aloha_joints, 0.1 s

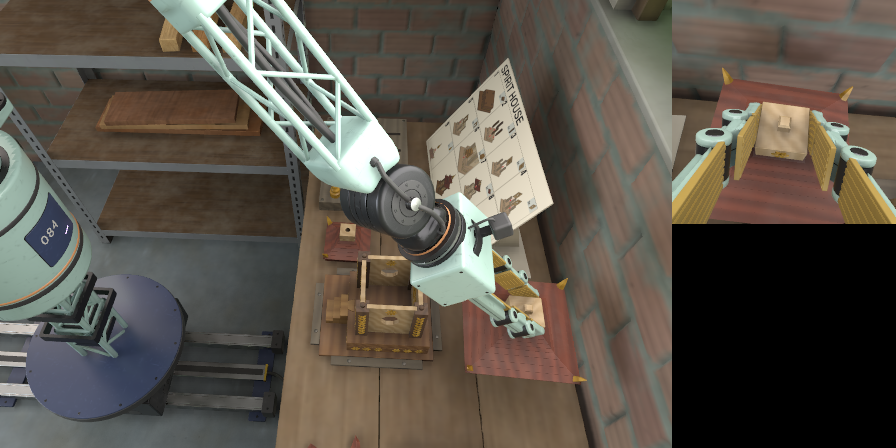R joints 15 48 94 -64 -9 55, 1071 -222 245, 68 -3 -73, -5 -100 0, 49. Torso joints 202. Camera 812 -578 941, -5 59 -81, 100 6 -2
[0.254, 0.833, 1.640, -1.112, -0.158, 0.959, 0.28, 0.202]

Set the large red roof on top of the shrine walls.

[0.250, 0.759, 1.738, -1.022, -0.177, 0.858, 0.22, 0.202]
